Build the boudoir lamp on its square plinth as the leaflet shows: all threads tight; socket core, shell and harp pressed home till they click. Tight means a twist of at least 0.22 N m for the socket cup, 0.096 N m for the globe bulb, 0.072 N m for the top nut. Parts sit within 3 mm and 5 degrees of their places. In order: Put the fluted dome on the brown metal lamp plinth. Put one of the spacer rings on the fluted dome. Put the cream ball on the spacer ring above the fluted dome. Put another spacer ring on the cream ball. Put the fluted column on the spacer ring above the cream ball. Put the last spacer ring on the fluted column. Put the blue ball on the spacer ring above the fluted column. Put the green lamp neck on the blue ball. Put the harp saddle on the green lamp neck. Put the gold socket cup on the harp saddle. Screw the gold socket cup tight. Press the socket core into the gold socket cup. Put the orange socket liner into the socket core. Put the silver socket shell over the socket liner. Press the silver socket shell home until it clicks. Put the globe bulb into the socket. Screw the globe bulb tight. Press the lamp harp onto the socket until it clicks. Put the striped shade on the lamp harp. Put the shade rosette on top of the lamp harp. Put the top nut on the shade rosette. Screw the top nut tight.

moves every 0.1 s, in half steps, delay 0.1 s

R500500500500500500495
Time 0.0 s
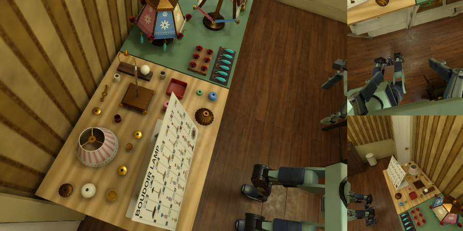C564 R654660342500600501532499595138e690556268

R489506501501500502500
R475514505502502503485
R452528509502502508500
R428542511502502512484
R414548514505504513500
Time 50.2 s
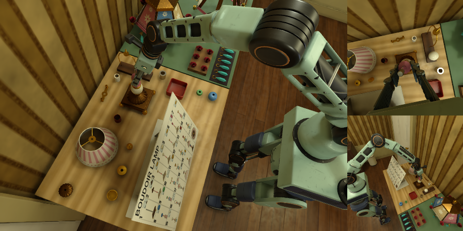C564 R486687379471595508526500597035e557568323

R500500500
hold
R500500500
R500486500
R503466498
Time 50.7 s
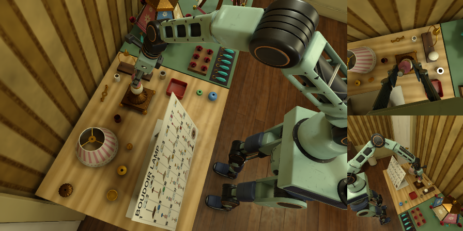C564 R486687379471595508526500597047e557568323

R524456486499492498500
R546454472499482494500
R548466455499474489500
R538484437498468488500
R519502427499464487500
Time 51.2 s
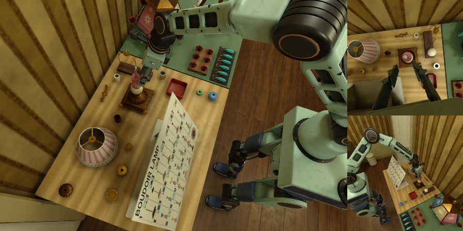C564 R494677374474596504514500599047e564559320

R502510426499464487500
R485514421500466488500
R475520420500466488500e477522463
R468524419503464489500
R464528419503464489500
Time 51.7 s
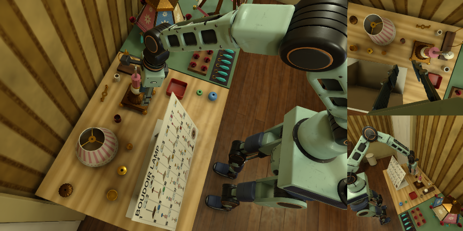C564 R493679353485599497481500598047e562559313

R461530419503466489500
R460534421504466491500
R461538419503466494500
R463542418503466494503
R468550415503466494500
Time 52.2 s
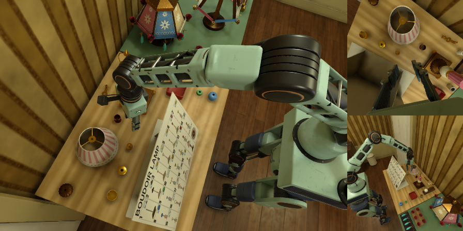C564 R482688330495600497449500586047e554570304

R472558417504466495500
R478564420503468498500e478556457
R484568422502470499500
R489572428502472499500
R493572439501476502500
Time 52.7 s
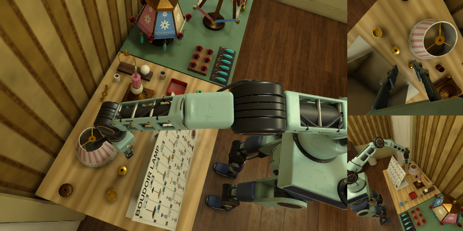C564 R475704307501600500425500566050e547586293

R496558456499484503500
R498544469497490502500
R499524482498494501500
hold
hold
